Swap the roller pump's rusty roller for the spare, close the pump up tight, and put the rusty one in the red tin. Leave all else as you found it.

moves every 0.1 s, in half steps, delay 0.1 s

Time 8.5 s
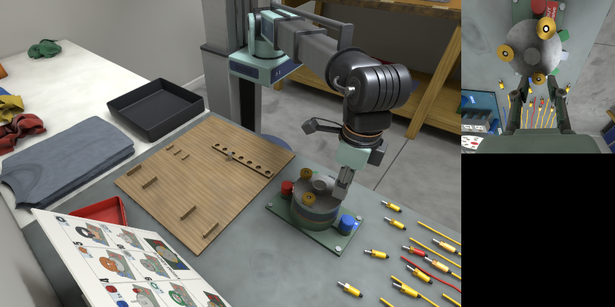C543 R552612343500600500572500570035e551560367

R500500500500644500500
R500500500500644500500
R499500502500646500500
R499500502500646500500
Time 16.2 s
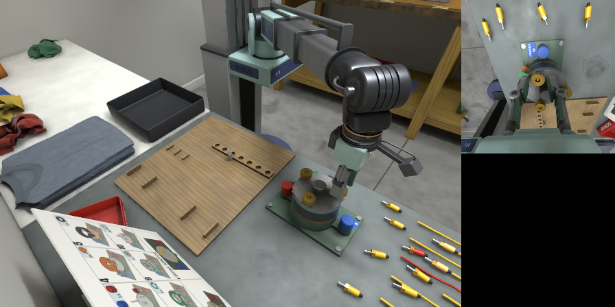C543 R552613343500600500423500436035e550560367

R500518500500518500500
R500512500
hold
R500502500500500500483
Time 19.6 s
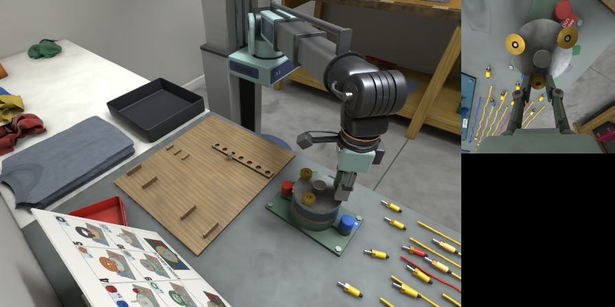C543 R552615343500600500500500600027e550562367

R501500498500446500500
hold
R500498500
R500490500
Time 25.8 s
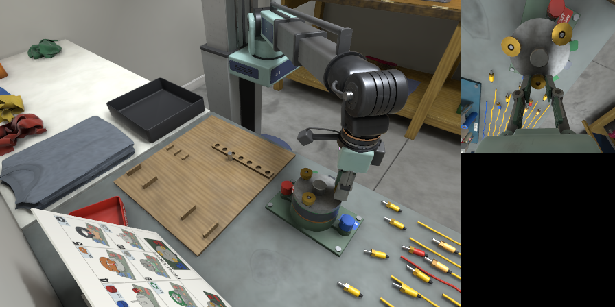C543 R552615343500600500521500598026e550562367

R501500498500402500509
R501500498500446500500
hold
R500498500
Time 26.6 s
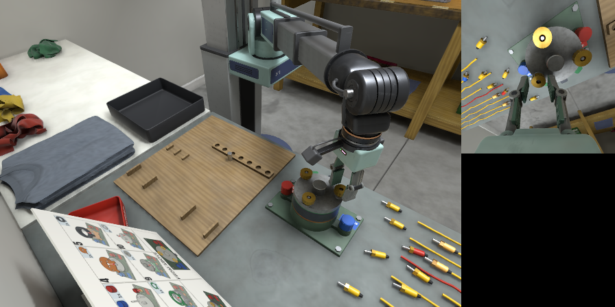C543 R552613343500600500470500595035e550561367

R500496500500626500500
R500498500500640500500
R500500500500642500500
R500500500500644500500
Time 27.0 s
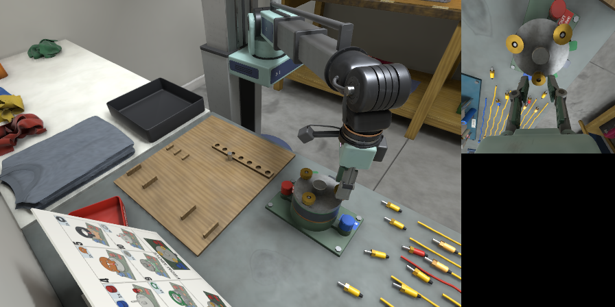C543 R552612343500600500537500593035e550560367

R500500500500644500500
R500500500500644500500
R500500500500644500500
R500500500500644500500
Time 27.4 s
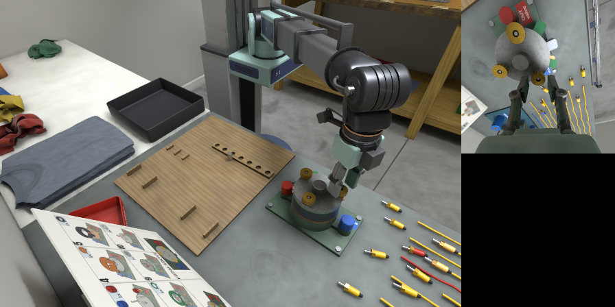C543 R552612343500600500597500525035e550560367

R500500500500646500500
R500500500500646500500
R500500500500644500500
R500500500500644500500
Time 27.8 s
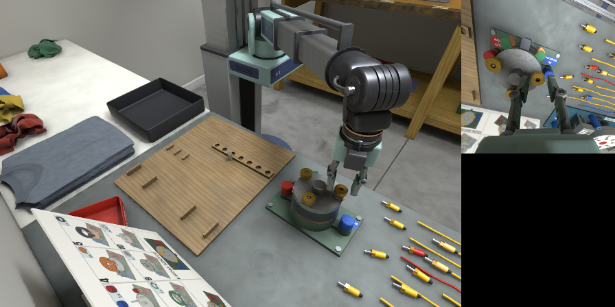C543 R552612343500600500589500454035e550560367

R500500500500644500500
R500500500500644500500
R500500500500644500500
R500500500500644500500
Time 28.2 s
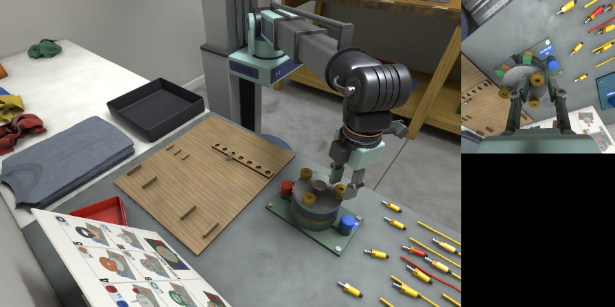C543 R552612343500600500526500403035e550560367

R500500500500646500500
R500500500500646500500
R500500500500644500500
R500502500500636500500
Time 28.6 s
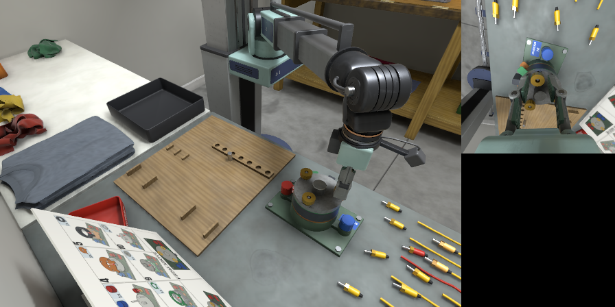C543 R552612343500600500445500416035e550560367

R500510500500598500500
R500518500500554500500
R500516500
hold
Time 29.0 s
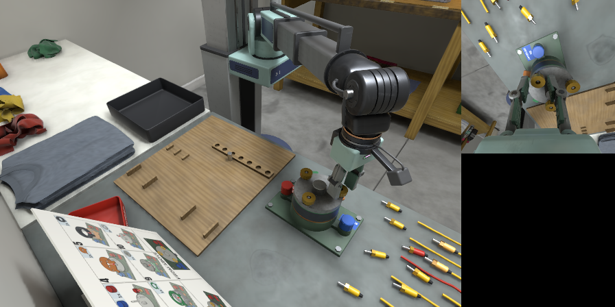C543 R552614343500600500411500455035e550561367

hold
R500502500500500500483
hold
hold
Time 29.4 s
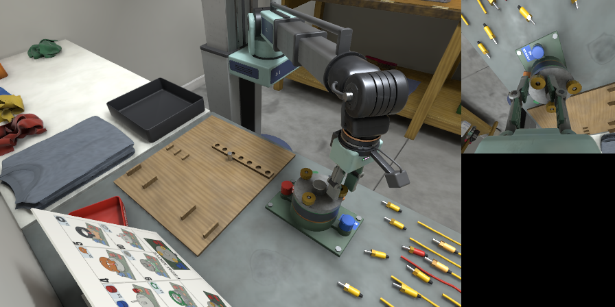C543 R552615343500600500410500456035e550562367

hold
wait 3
R500500500500500500490
hold
hold
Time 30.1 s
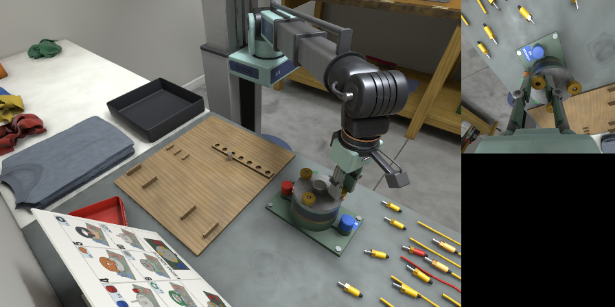C543 R552615343500600500410500456026e550562367

hold
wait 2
R500500500500454500500
R500500500500406500500
R500500500500370500500
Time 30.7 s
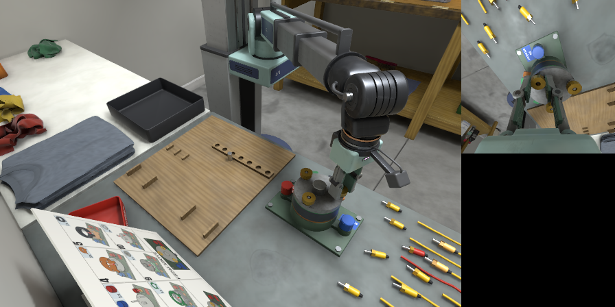C543 R552615343500600500412500452026e550562367

R498500499498360499500
R498500499498356499500
R498500499498356499500
R498500499500356500500
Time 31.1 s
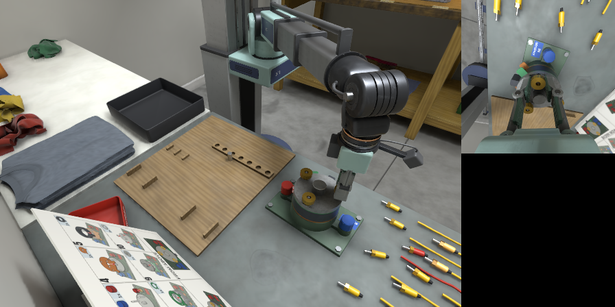C543 R552615343500600500481500402026e550562367

R498500499500356500500
R499500497500354500500
R499500497500354500500
R499500497500356500500
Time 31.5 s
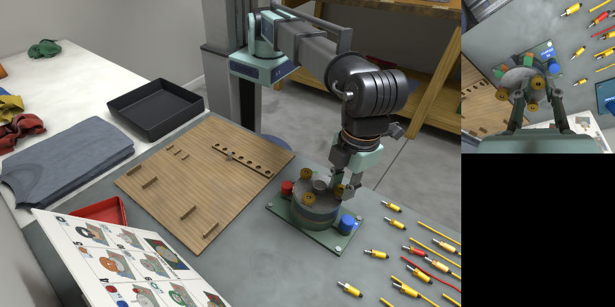C543 R552615343500600500551500414026e550562367

R499500497498356499500
R499500497498356499500
R499500497500354500500
R500500496500354500500
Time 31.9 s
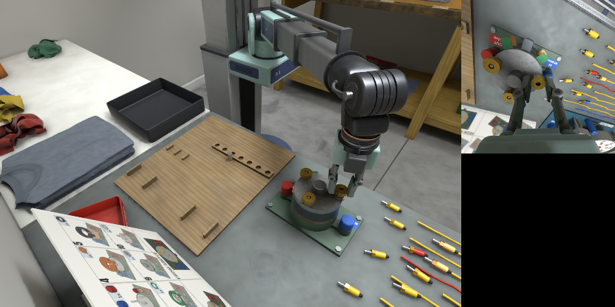C543 R552615343500600500598500480026e550562368

R500500496500356500500
R500500496500356500500
R502500496500356500500
R502500496500354500500
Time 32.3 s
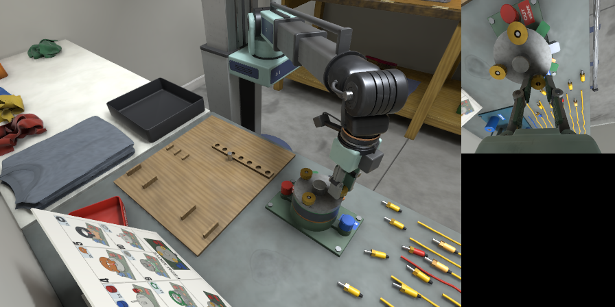C543 R552615343500600500581500559026e550562367

R502500496501354498500
R502500496501356498500
R501500498501364498510
R503500499500402500509
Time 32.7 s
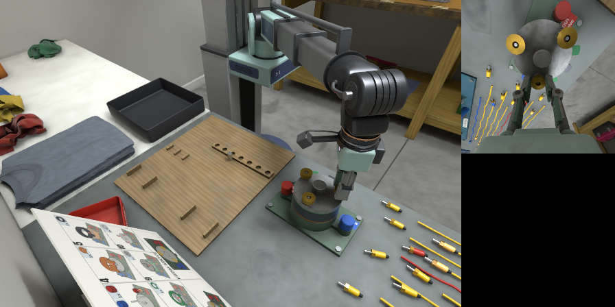C543 R552615343500600500511500599026e550562367

R503500499500446500500
hold
R500498500
R500490500
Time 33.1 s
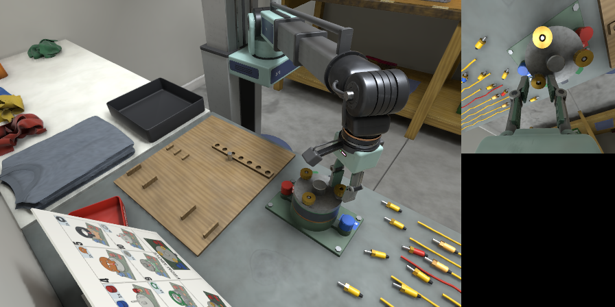C543 R552615343500600500468500595035e551562367

R500484500500508500500
R500484500500546500500
R500492500500590500500
R500496500500626500500
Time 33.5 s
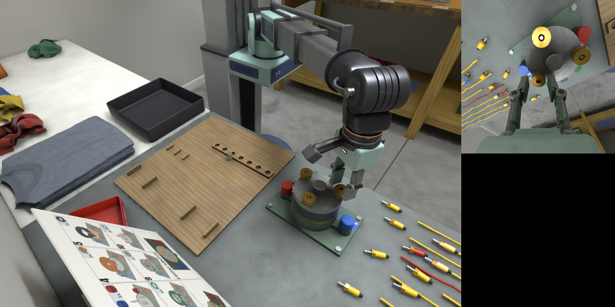C543 R552613343500600500474500597035e551560367

R500500500500640500500
R500500500500644500500
R500500500500644500500
R500500500500644500500
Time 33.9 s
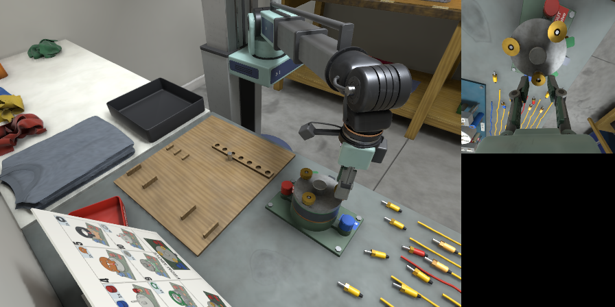C543 R552612343500600500547500588035e551560367

R500500500500644500500
R500500500500644500500
R500500500500644500500
R500500500500644500500
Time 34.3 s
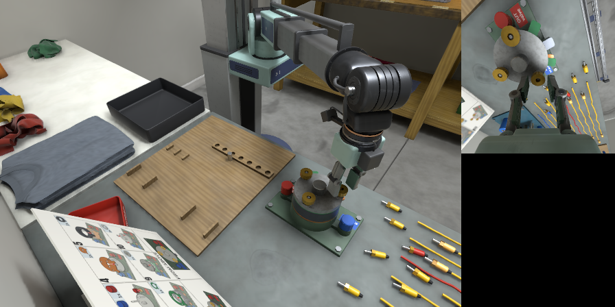C543 R552612343500600500597500525035e550560367

R500500500500644500500
R500500500500644500500
R500500500500644500500
R500500500500646500500
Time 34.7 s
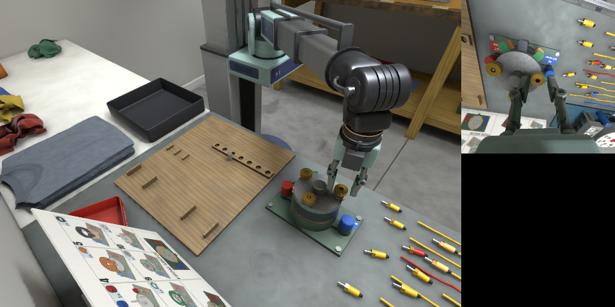C543 R552612343500600500584500445035e550560367

R500500500500646500500
R500500500500644500500
R500500500500644500500
R500500500500644500500
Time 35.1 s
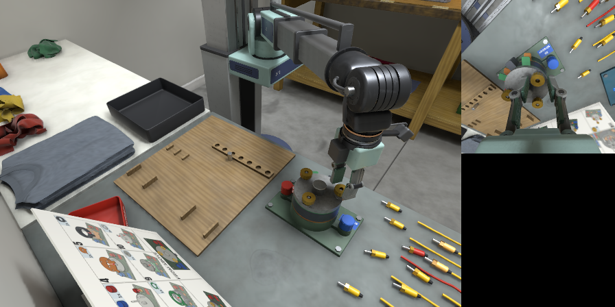C543 R552612343500600500515500401035e550560367

R500500500500644500500
R500500500499644502500
R500502500499638502500
R500508500500598500500
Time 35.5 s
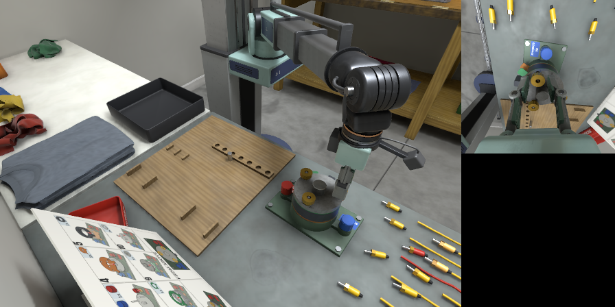C543 R552612343500600500438500422035e550560367

R500516500500554500500
hold
R500510500
hold
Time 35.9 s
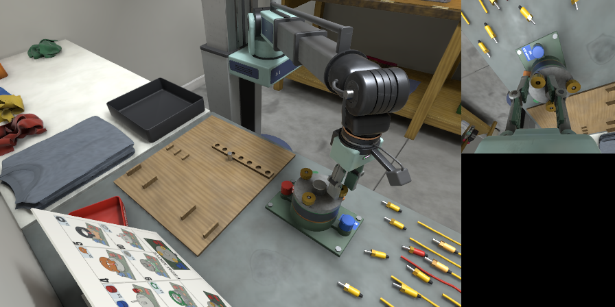C543 R552614343500600500410500456035e550561367

R500502500500500500483
hold
hold
hold
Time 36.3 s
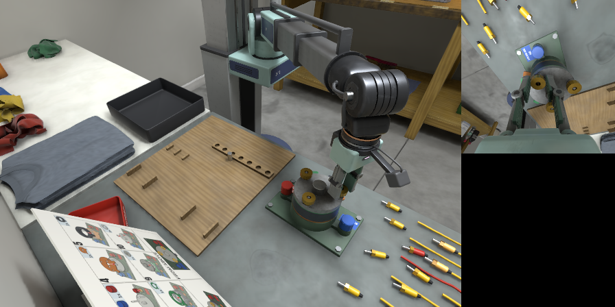C543 R552615343500600500410500456027e550562367

hold
hold
R500500500500454500500
R500498500500406500500
R500498500500370500500
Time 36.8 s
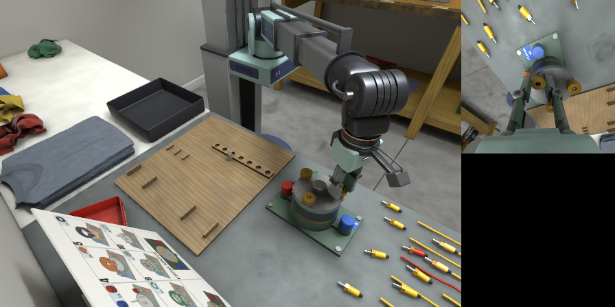C543 R552615343500600500412500452026e550562367

R500498500500360500500
R498498499500358500500
R498498499500356500500
R498498499500356500500
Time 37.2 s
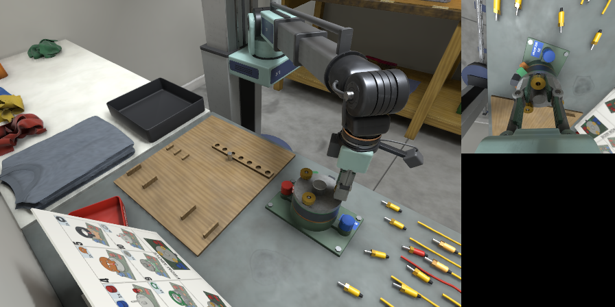C543 R552615343500600500480500402026e551562367

R498496499500354500500
R499496497500356500500
R499496497500356500500
R499496497500356500500
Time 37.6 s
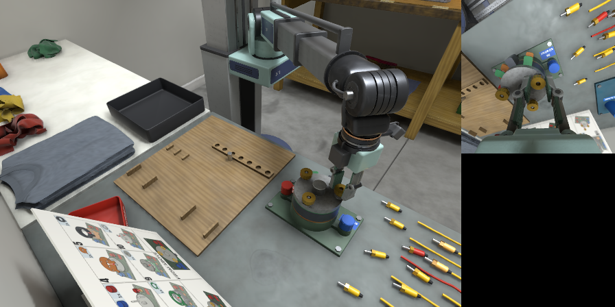C543 R552615343500600500551500414026e550562368

R499496497500356500500
R499496497500354500500
R499496497500354500500
R499494497500356500500
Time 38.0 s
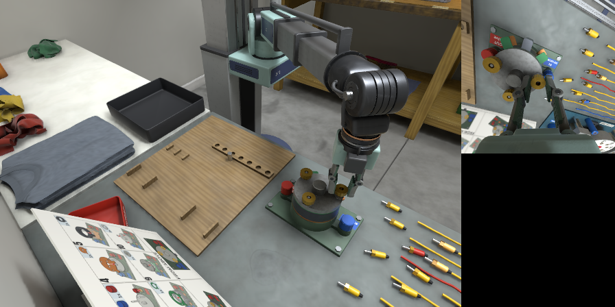C543 R552615343500600500598500479026e550562367

R501494498500356500500
R501494498498356499500
R501496498500356500500
R500500500500356500500
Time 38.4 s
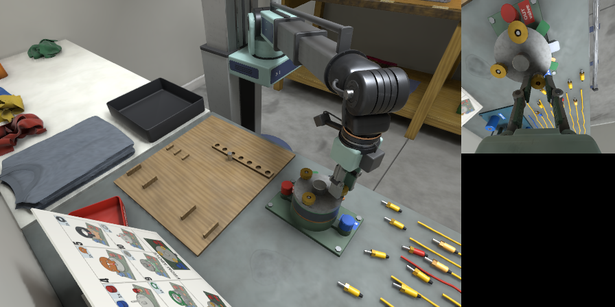C543 R552614343500600500581500559026e550561367

R498498499500364500500
R500500500500402500500
R500500500500446500500
hold
